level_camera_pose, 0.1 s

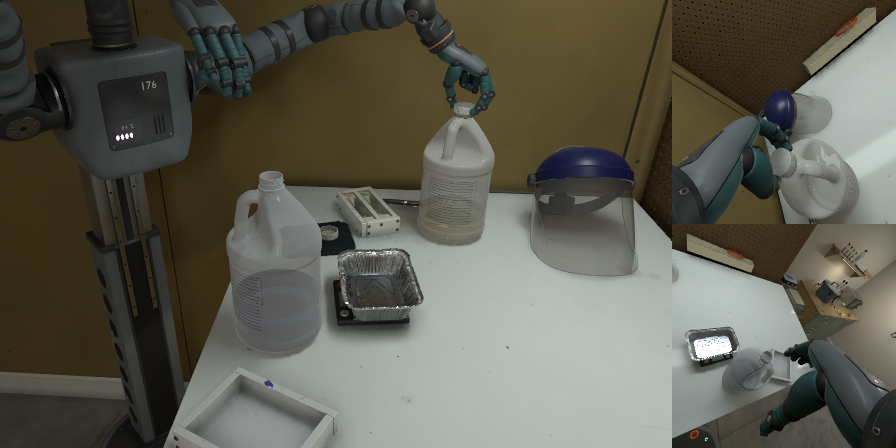R -172 223 857, 0 100 0, 66 0 -75, 96, tips 15 -12 123, 21 106 124, 4 106 125, -13 107 122, -28 104 102. L 272 349 1137, 3 100 -1, -99 3 11, 25, tips -11 -26 119, 24 -61 123, 7 -71 124, -11 -43 56, -22 -42 51. Camera 643, 0 48 88, 100 -1 0
R457556464500600500566500425096t500500500i500500500m500500500r500500500l500500500 L568587534503600499401503511025t500500500i500500500m500500500r500500500l500500500

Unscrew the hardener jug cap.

L568592535499600500400499494011t526475496i498506498m498516496l501501501
